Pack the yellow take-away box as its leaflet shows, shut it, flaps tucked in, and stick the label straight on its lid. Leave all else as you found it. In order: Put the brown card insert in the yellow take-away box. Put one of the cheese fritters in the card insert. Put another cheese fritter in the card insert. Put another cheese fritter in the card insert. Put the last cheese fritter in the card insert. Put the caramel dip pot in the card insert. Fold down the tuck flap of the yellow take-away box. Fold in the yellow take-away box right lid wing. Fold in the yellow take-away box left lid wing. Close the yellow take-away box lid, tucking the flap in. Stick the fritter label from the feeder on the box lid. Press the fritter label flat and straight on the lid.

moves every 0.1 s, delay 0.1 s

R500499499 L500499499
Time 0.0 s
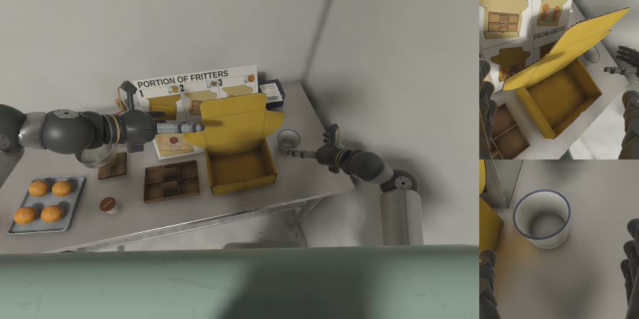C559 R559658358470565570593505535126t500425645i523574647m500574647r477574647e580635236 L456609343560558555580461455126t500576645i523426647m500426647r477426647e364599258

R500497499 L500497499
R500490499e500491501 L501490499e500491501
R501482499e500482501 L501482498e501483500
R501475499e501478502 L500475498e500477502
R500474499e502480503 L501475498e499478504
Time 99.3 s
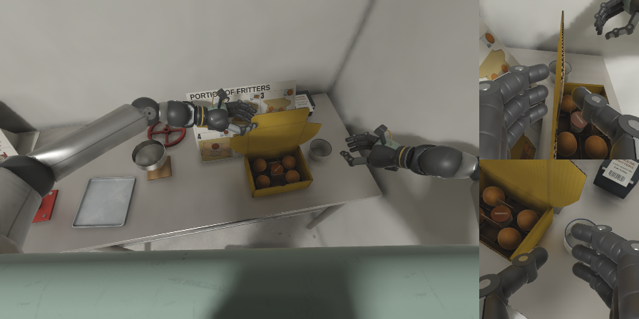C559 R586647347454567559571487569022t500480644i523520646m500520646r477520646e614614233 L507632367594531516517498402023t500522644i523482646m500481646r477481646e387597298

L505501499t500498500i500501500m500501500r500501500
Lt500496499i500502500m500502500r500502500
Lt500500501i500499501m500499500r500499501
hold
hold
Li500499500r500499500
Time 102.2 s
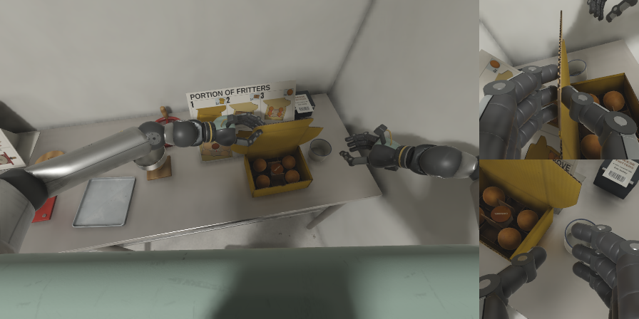C559 R586647347454567559571487569025t500478645i523521647m500521647r477521647e614614234 L511634356591526532516550415000t500509644i523491648m500493646r477495645e383602291

L502512480534500507500
L502515482534500507500i500516493r500502499
L501516484534500507500e502513487
L501517486533500507500
L501518488533500507500
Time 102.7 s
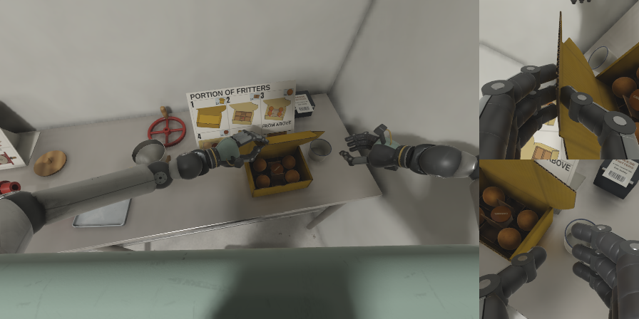C559 R586647348454567559571487569025t500478645i523521647m500521647r477521647e614614235 L513639348589513543509589455000t500508644i523491647m500493646r477494646e383607284

L500517489533500507500t500487493m500508497r500505498
L500517491533500507500
L499517494534499507500
L499518496535500507500e516511502
L499517498535500507500e517509506
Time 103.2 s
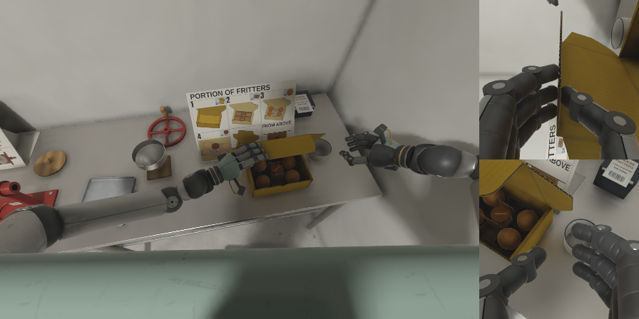C559 R586646348454567559571487569025t500478645i523521647m500521647r477521647e614614234 L513648344589492546496597523000t500508644i523492647m500493646r477493646e389616280

L498516500535500507500e518509506
L498515501534500507500e520508507
L498513503532500506500
L497511504529500506500
L497508504524500505500
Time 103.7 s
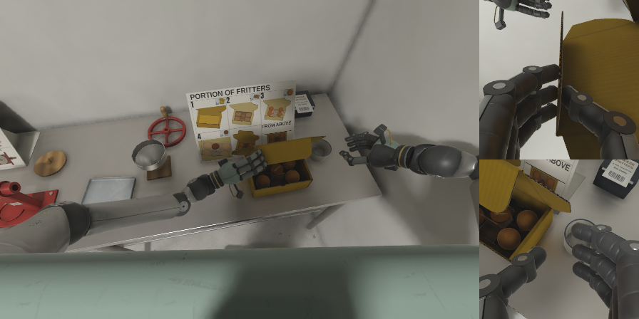C559 R586647347454567559571487569025t500478645i523521647m500521647r477521647e614614234 L513655344590477537488569571000t500508644i523493647m500493646r477493646e398619282

L498503503509500502500
L498496500488499498500
L498490498473499495500
L499487498467500494500
L498486499467500494500e480490497
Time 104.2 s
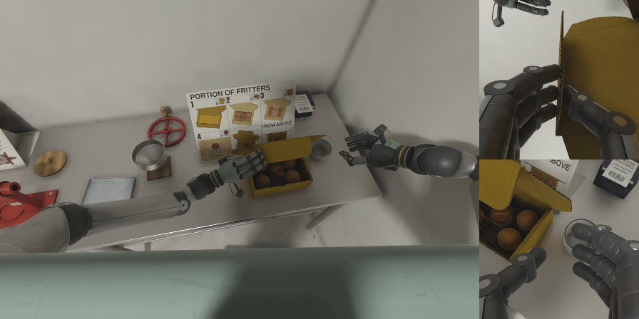C559 R586647347454567559571487569025t500478645i523521647m500521647r477521647e614614234 L513652345589482542490582557000t500509644i523493647m500493646r477493646e395619281

L498486501466500494500
L498486503467500494500i500512495
L498485504468500494500
L497485505471500495500
L498487504476501496500
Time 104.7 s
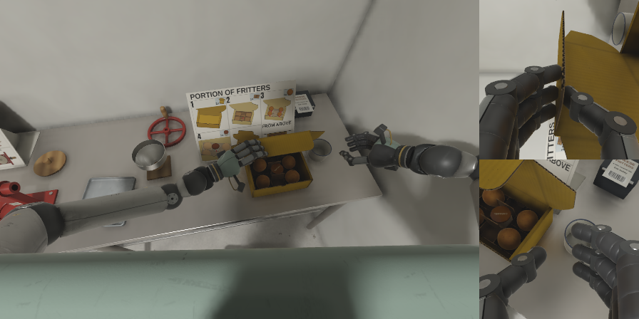C559 R586647347454567559571487569025t500478645i523521647m500521647r477521647e614614234 L513645347588499548500600503000t500509644i523494647m500493646r477492646e388614280

L498491503483501497500
hold
L499498499499500499500
hold
hold
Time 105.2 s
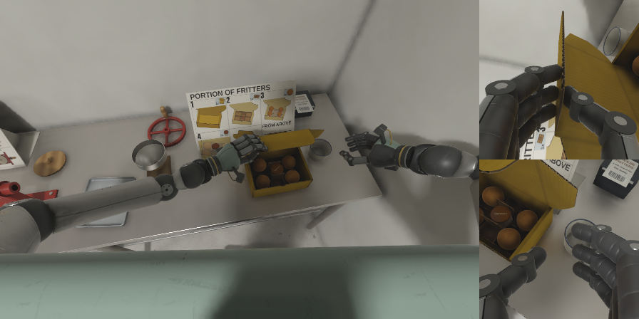C559 R586647347454567559571487569025t500478645i523521647m500521647r477521647e614614234 L512643348588505547503598483000t500509644i523494647m500493646r477493646e385611281

hold
R496498509498494499500t500497500i500503499m500503499r500503499e514487519 L498499499t500492497i500506498m500504499r500504499
R493496519496488498500t500495500i500504499m500504499r500504499e527472538 Lt500499500i500501500m500501500r500501500
R493495525495486497500i500504500m500504500r500504500e527466547 L497500500t500501500i500499500m500499500r500499500
R493496525495486497500e520467550 L497500499r500499500
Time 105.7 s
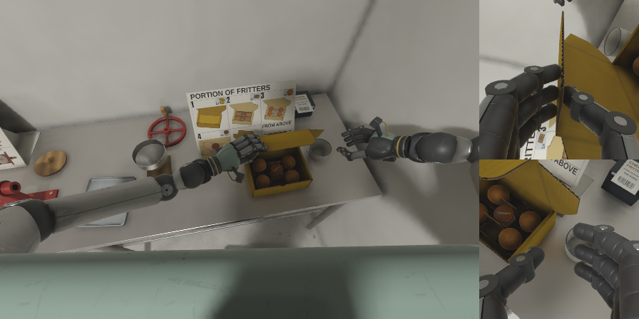C559 R583646355448571548560489579031t500475645i523524646m500524646r477524646e623605248 L512643349588505547503599483000t500510645i523493648m500492647r477492647e385611281

R493496524495486497500e511471551 L496500498t500501499i500500499m500499499r500499499
R493495522496486497500e502477552 L490500497i500500499m500499499r500499499
R493494522496487497500e493484553 L484499495t500504499i500496499m500496499r500495499
R492495523496487497500 L481499495500500500500t500508500i500489499m500491500r500490500
R490495522496486497500e483482554 L475498496495498500500t500511501i500485499m500489501r500488501e483487494
